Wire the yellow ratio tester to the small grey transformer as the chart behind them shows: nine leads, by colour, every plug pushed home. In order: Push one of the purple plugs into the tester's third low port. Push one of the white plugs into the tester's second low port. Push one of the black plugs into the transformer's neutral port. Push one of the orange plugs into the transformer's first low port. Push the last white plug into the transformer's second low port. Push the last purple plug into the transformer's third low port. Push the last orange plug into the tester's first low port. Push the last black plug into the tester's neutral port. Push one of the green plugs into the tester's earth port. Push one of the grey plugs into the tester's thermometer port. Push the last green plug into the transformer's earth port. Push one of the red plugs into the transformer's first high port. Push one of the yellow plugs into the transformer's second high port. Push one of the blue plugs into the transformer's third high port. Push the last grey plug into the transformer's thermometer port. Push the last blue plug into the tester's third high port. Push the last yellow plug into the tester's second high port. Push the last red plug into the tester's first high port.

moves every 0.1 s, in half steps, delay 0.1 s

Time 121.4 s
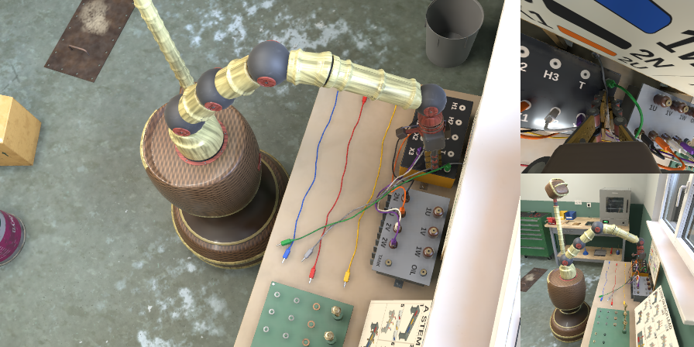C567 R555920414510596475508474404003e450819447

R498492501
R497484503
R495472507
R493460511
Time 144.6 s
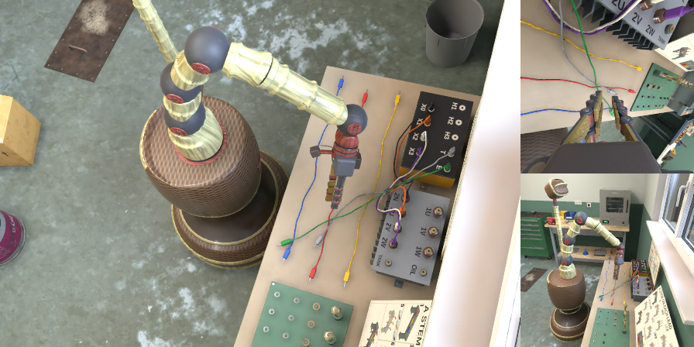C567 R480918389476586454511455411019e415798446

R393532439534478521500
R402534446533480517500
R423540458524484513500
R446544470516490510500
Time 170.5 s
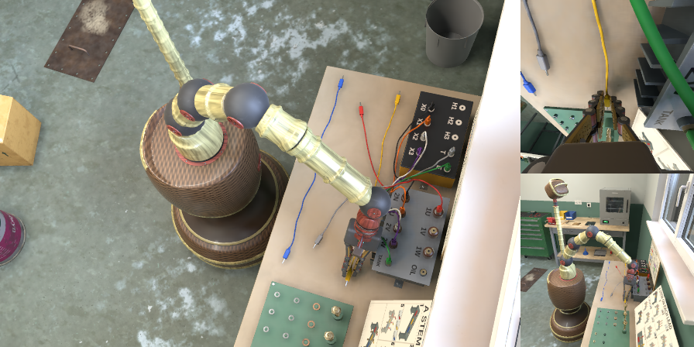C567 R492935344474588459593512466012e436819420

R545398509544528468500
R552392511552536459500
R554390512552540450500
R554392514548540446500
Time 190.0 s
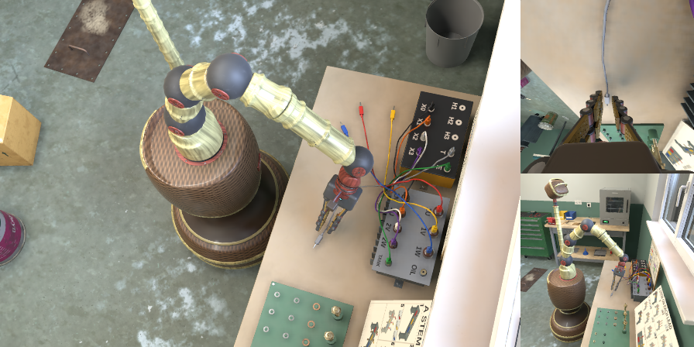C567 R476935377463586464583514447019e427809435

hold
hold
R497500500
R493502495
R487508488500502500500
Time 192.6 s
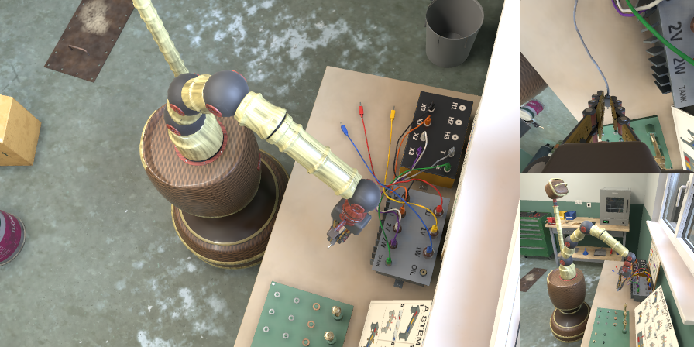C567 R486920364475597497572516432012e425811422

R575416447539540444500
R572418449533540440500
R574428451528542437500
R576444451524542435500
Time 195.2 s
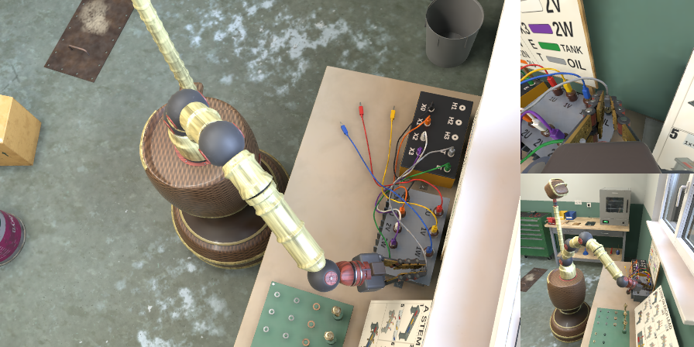C567 R536911336587548513513502401012e420824399

R498508501
R498508501
R500510503
R500514503501500502500
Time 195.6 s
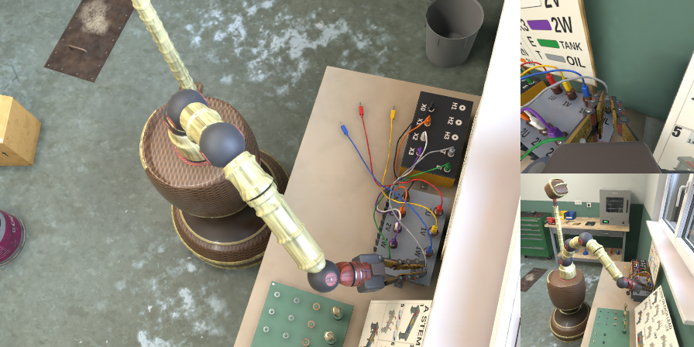C567 R535912336587548513513502401012e420825398

R500514503
R498514504
R498518504
R498520504
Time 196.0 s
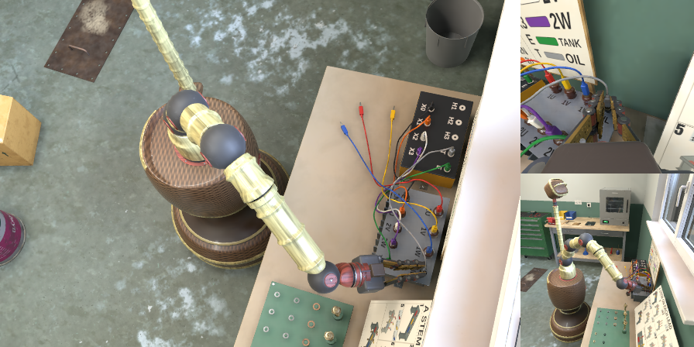C567 R535914336587547513513503401012e421826397

R500524503
R500526503
R498526504
R498528504
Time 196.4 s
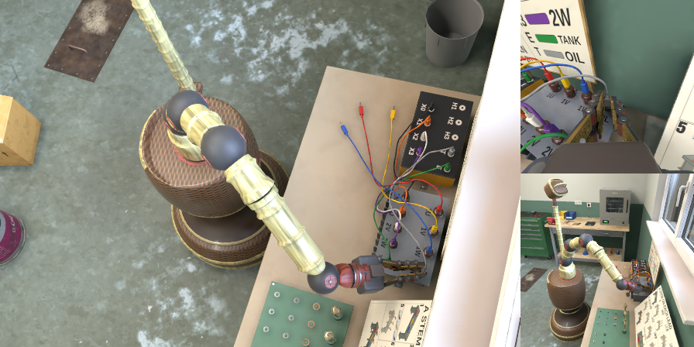C567 R535915336588547513514502401012e421827397

R498498501500500500500
R500498503501500504500
hold
hold
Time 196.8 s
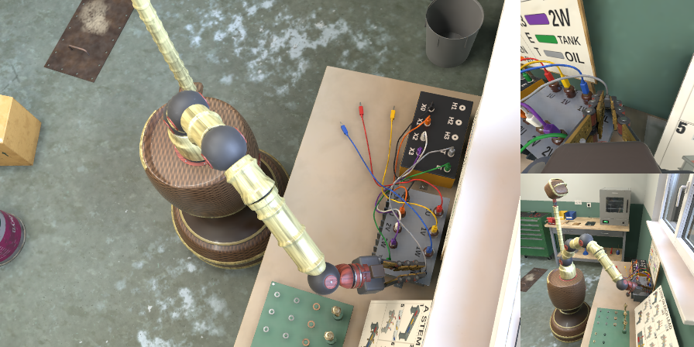C567 R536915336587547514514503401012e421827397

hold
hold
R497496503500500500500
hold
hold
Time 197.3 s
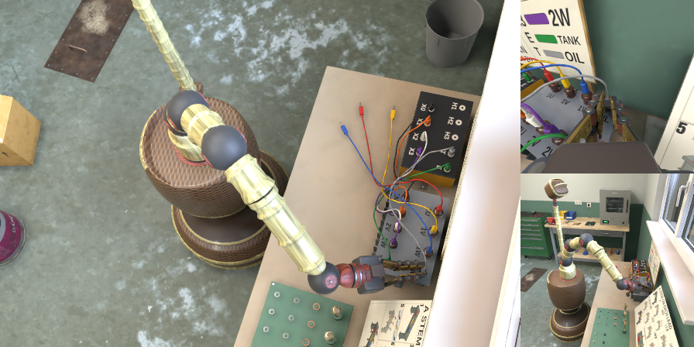C567 R536915336587547513514503401012e421826397

hold
R497496503500500500510
R497496503500500500507
hold
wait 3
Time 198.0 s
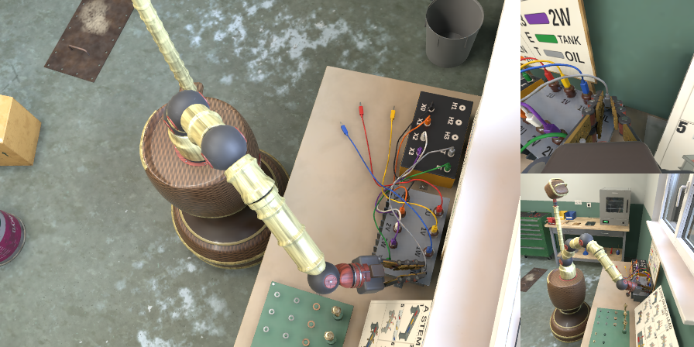C567 R535915336587547513514503401017e421826397

R500494503
hold
R497496503500502503500
R488490502
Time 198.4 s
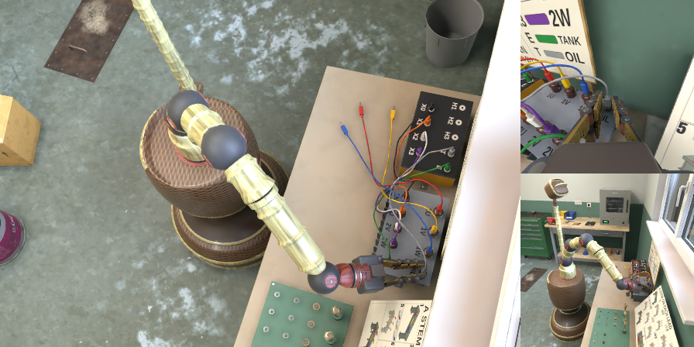C567 R536915336587547513513503401019e421826397

R480476501503500503500
R469454497511500507500
R462430493520500512500
R460420505531500518500
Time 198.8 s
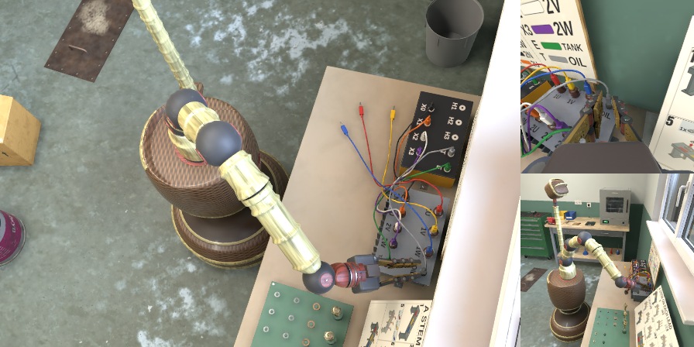C567 R531909336585550515512509401019e418823398

R461424528539500525500
R464446559544502531500
R466470589545504535500
R467492609542504538500
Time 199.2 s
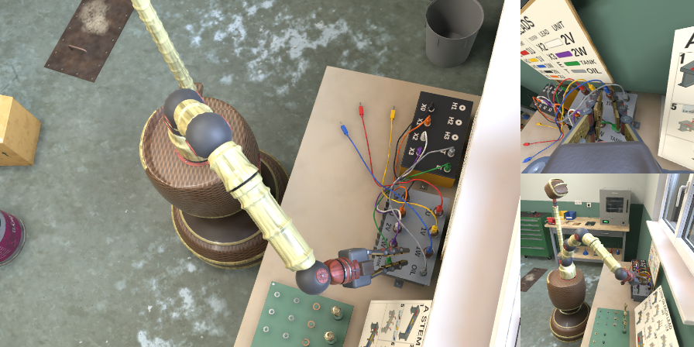C567 R523896344575559530506539408019e414816401

R468506617539506540500
R469520618536508543500
R470530620533508543500
R470536620530508545500
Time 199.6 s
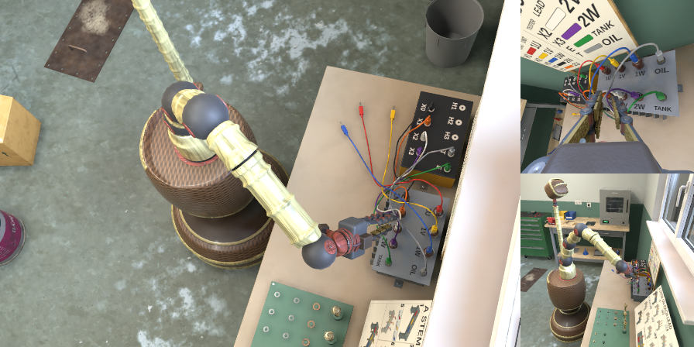C567 R516899368558569544485562423019e413810410

R467540619529510546500
R467542619524512547500
R467542622519514550500
R466542623514516551500
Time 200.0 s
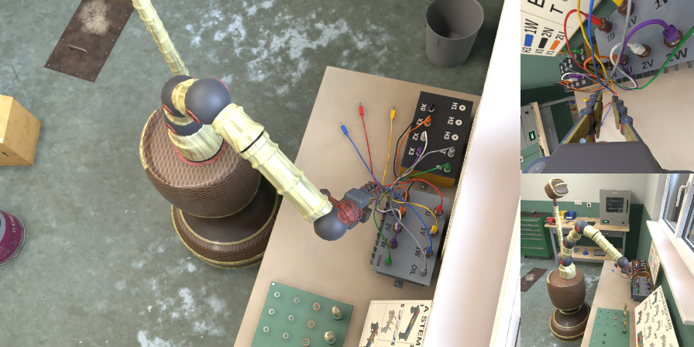C567 R510908394538576553457565438019e415807419

R466540623510516549500
R466540623507518549500
R466540623504520551500
R464542622500520550500
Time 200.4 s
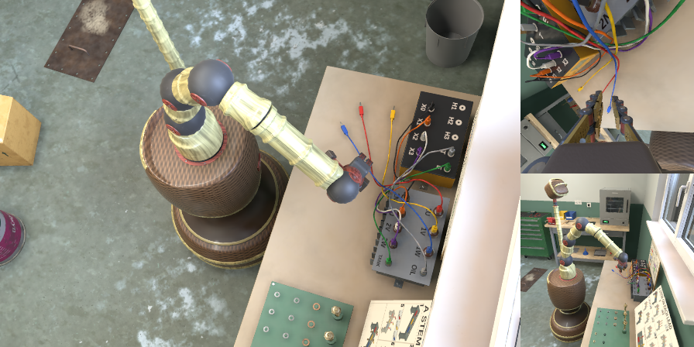C567 R503918420516582554427547450019e417804429

R466540618498520547500
R472542603495518538500
R478546582496512529500
R484542555499508517500
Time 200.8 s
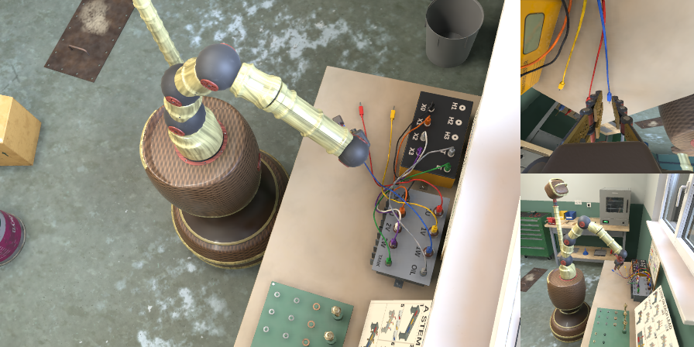C567 R497928443497586551410520461019e422804438

R495534531501504507500
R498520513
R498510504
hold
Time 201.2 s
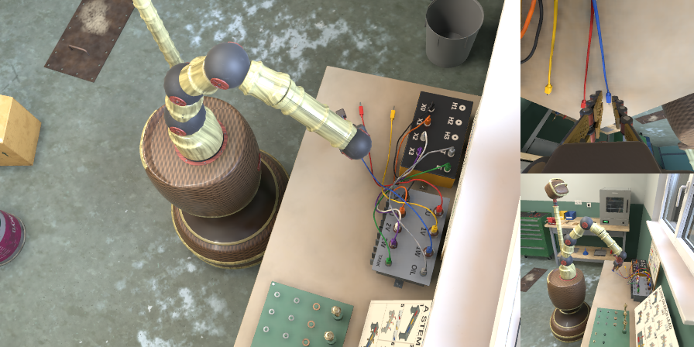C567 R495935450493586551408514463019e426807441

R497498500
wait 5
R499496498
hold
R499498498
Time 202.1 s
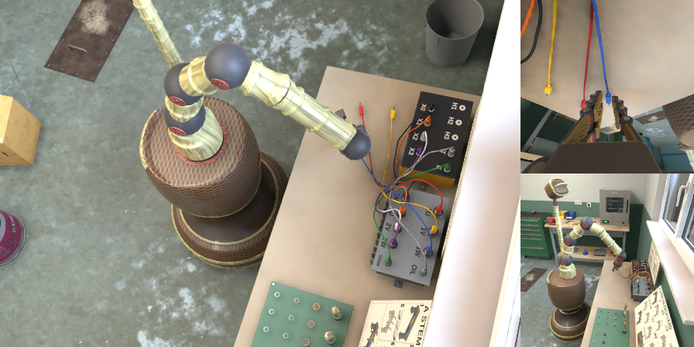C567 R495935449493586551408515463019e426807440

hold
hold
R497498503
R495502507
R490508516498500501500
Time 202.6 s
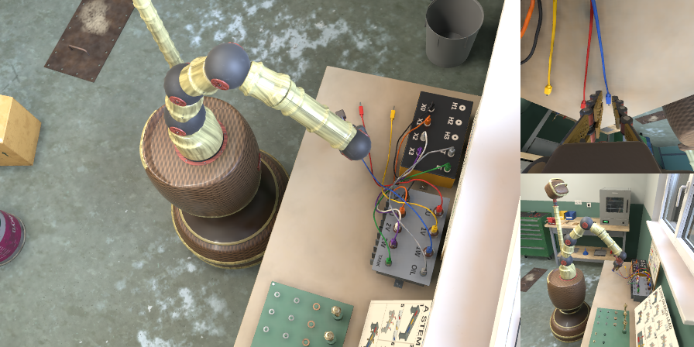C567 R495935450493586551408515463019e426807440

R487514522498498501500
R488520520
R493520514500500500481
R498512507
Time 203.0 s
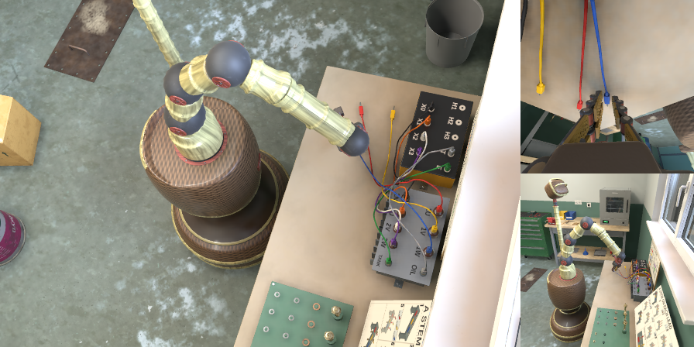C567 R493939453492586551408514462019e427807442

R498504504
R498500501
hold
hold
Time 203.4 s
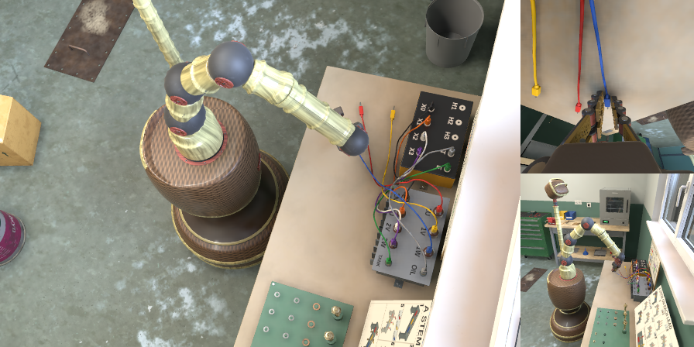C567 R493941454492586551408514462013e428808442

hold
hold
R497496500
R497492500
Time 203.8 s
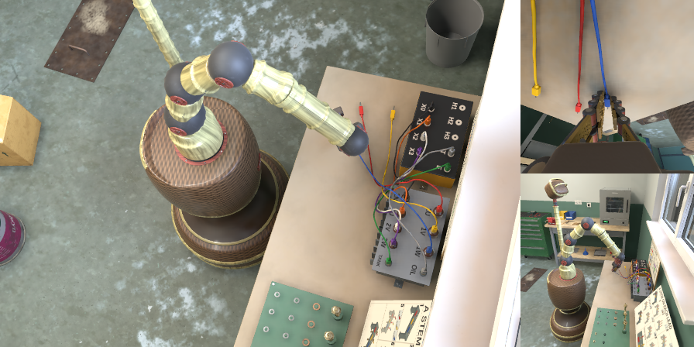C567 R493941454492586551408514462012e428808442

R500478497498498501500
R506460498494498502500
R527440495482496507500
R552428493468492512500
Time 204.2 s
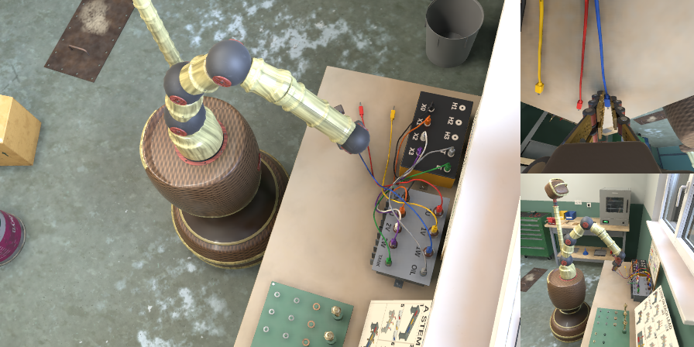C567 R494937454491587549409512461012e426806443

R582422491451486513500
R601420493438484510500
R610420494430484504500
R607422493428486493500
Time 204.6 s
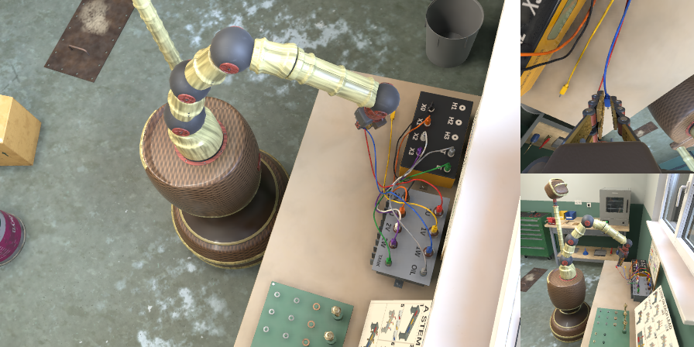C567 R510921452480597517412490453012e431806452

R601422493429484481500
R599424493433482470500
R597434488438480461500
R598448485443476454500
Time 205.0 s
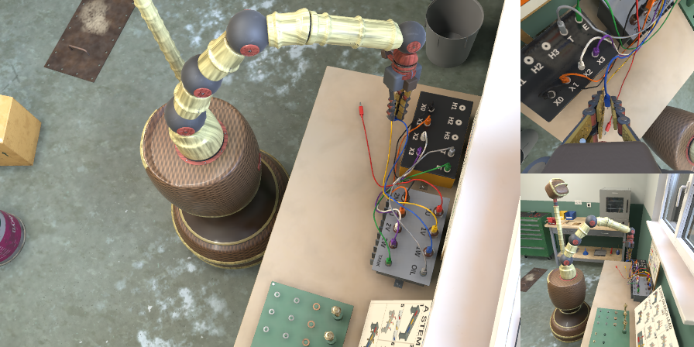C567 R533905451492593465415475453012e438810466

R598470483449472449500
R598490480456470445500
R593508476468470446500
R581522476476470453500
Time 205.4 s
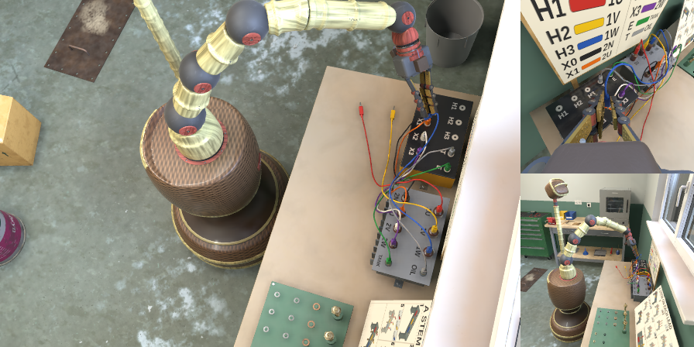C567 R554898447530570435417486446012e437811472

R559538476486478468500
R537548479493486480500
R521544482
R510534487
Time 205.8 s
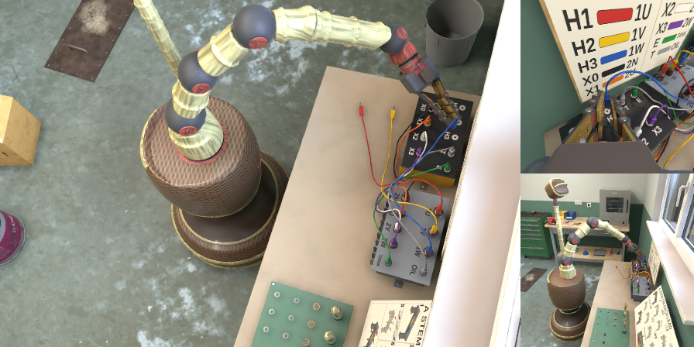C567 R568906442555551434424499435012e442816472

R502518490500498500500
hold
R497500497
hold
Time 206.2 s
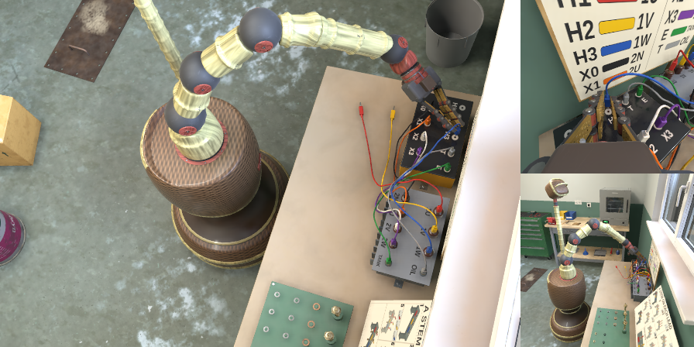C567 R570911440557550435425500434012e444818471

hold
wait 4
R497496497
hold
hold
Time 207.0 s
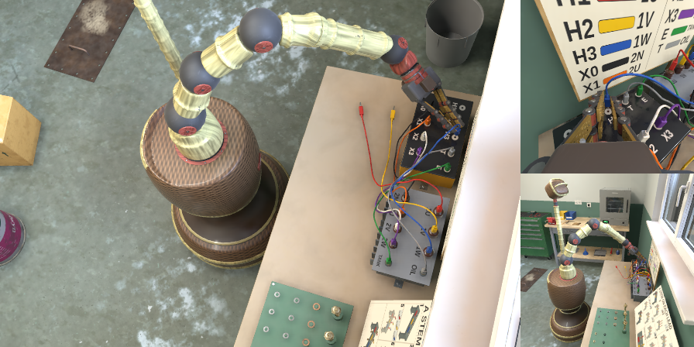C567 R570911440557550435425500434012e444819471

R496496498
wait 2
R499498498
R497502500500500497500
R496506501
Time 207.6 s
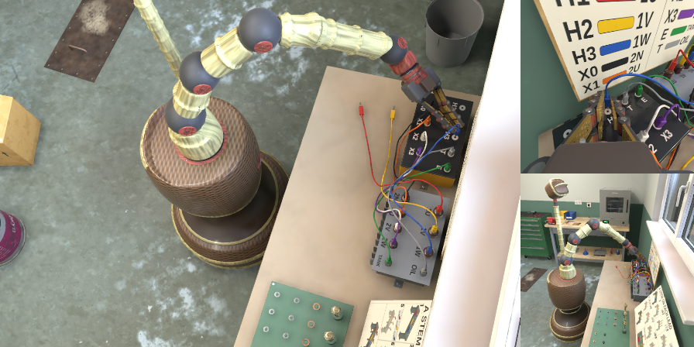C567 R570911440557550435425500434012e444819471

R496508501500500497500
R496508498
R497510497
R497508497
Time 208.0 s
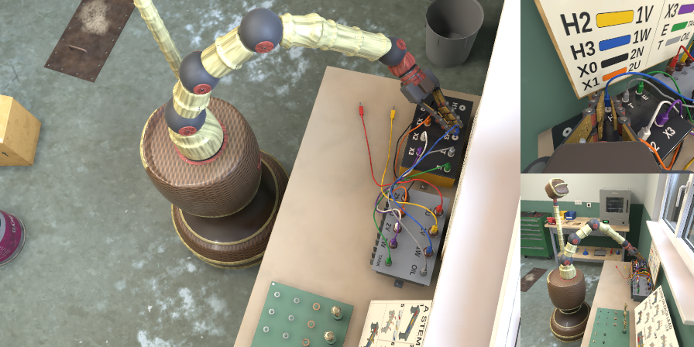C567 R570914441558549435425501434012e444819471

R499508498
R497508497
R497512497
R497514497
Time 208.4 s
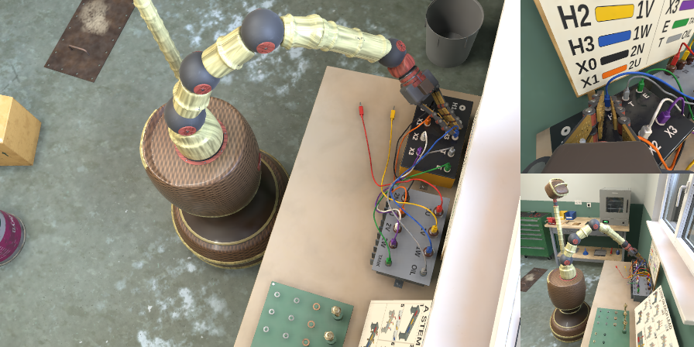C567 R570915440558549435425501434012e445820472

R497514497
R497514497
R497518497
R497522497
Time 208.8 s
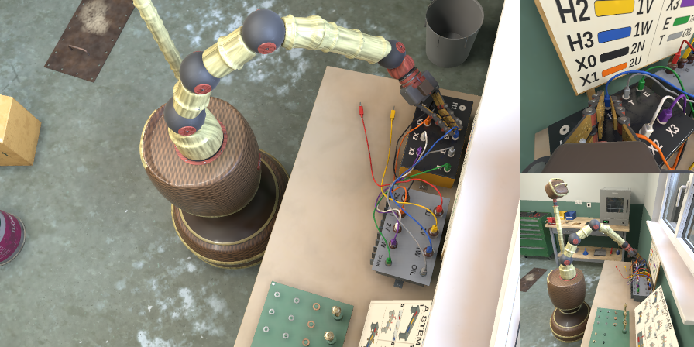C567 R570917440558548435425501434012e446822472

R497526497
R497526497
R496526498
R496530498
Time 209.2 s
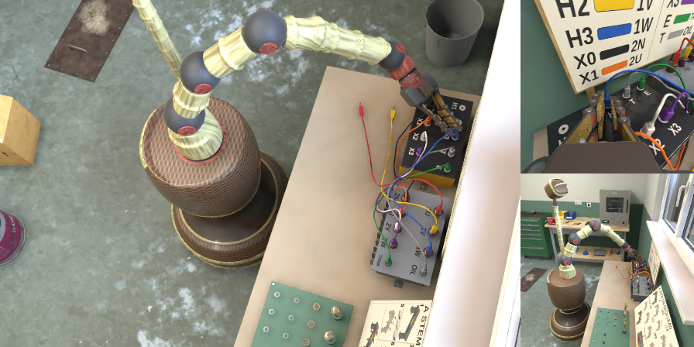C567 R570918440559547434425502434012e447823472

R499498498501500502500
R497498497
hold
hold
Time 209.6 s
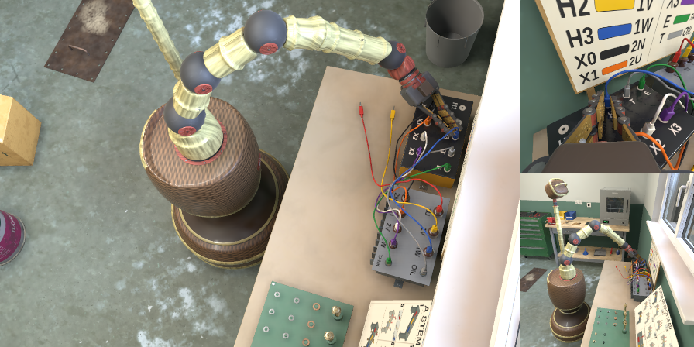C567 R570918440558548434425501434012e447823472

hold
hold
R496496498500500500500
hold
hold
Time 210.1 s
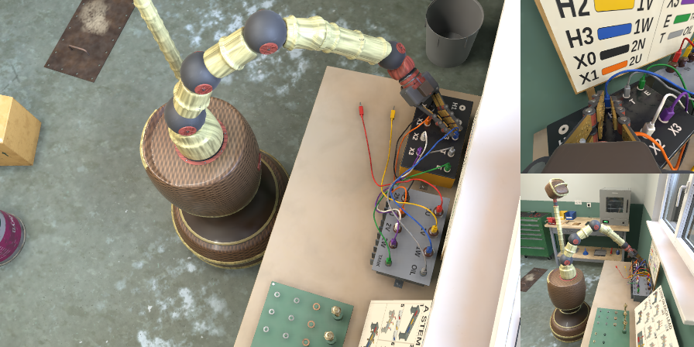C567 R570918440558547434425501434012e447822472

hold
hold
hold
hold
hold
R497496500500500500510
R497496500500500500507
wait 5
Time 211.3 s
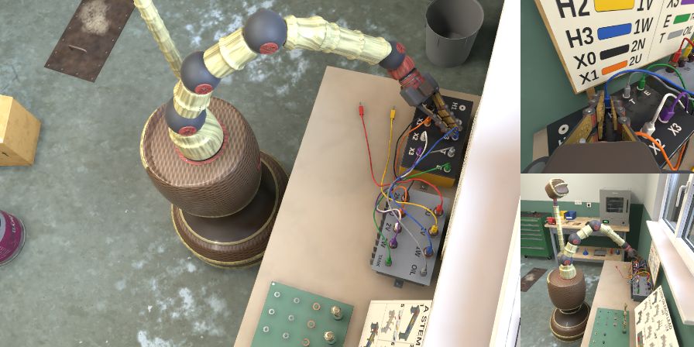C567 R570918440558547434425501434012e446822472

hold
R497496497
R497496497501500502500
R496496498503500503500
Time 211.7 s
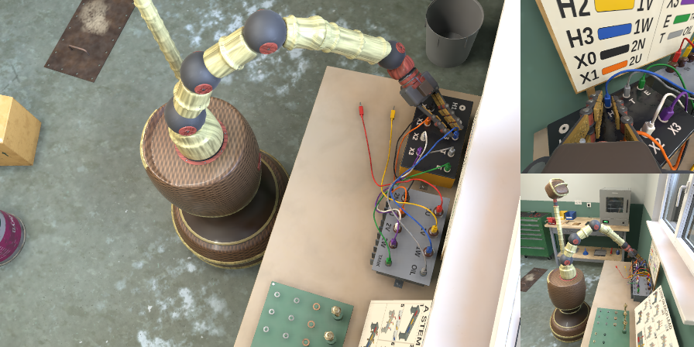C567 R570918441558547434425501434019e446822472

R491490502503500503500
R485480510503502503500
R483460517508510506500
R484440521516518515500
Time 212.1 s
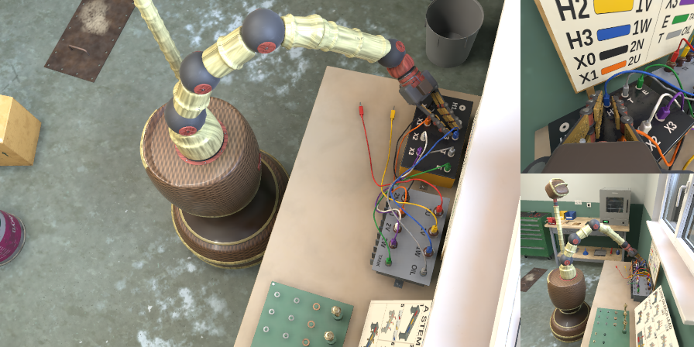C567 R568916442557550435424501435019e445820472

R483426520525528523500
R480422520535536528500
R470428520544538531500
R453440522553540531500
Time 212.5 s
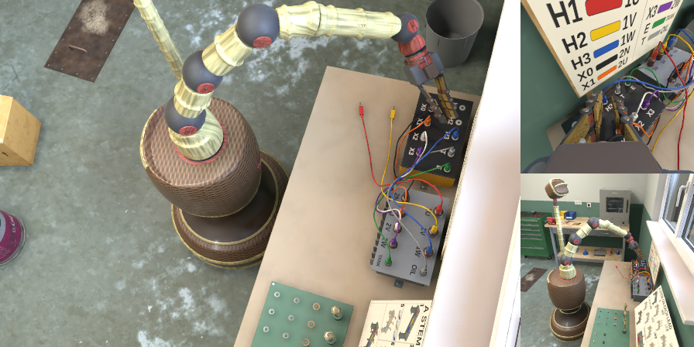C567 R564902446536568436413499450019e444816473

R439460520557538527500
R430484520561536522500
R428516517564534517500
R431546511566532510500
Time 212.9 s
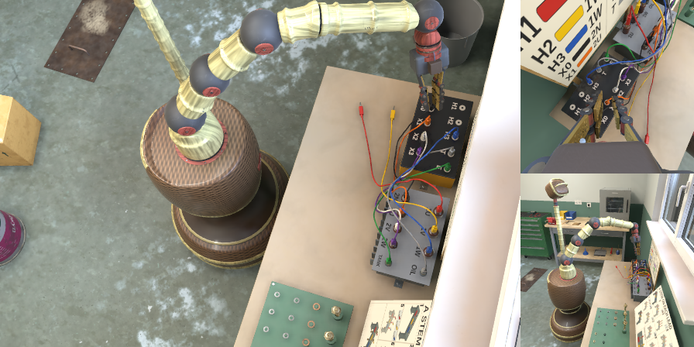C567 R553894451506593464403496474019e445815466

R434570509567532501500
R434582509566534494500
R434588509562534487500
R434590512558532482500
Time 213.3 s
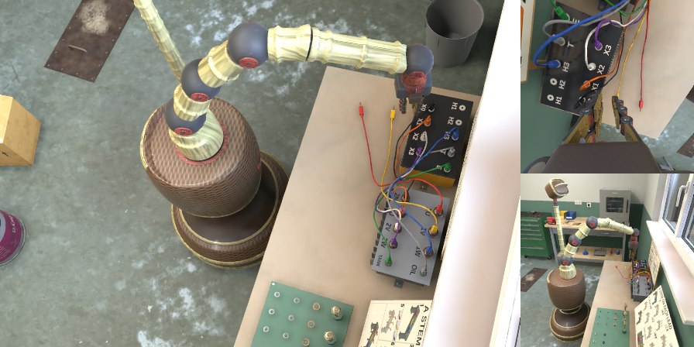C567 R539909454501599511400502497019e437810455

R444586514549528480500
R461580512534522482500
R478566511521516488500
R492548509510508494500
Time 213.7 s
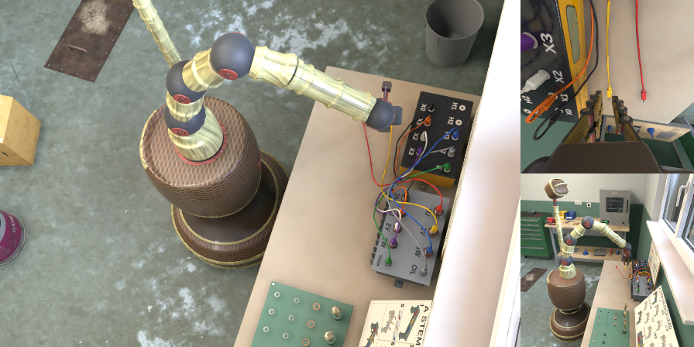C567 R528927457520588542403513519019e429808447

R498528507
R498512504
R497502500
hold
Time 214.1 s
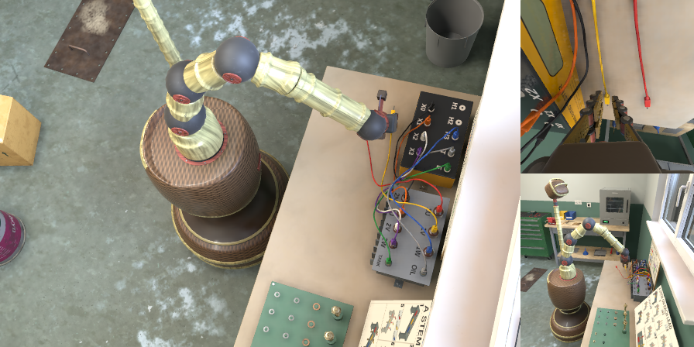C567 R527935459523586546404514523019e431810446

hold
hold
R500498503
R502500509
R504508517
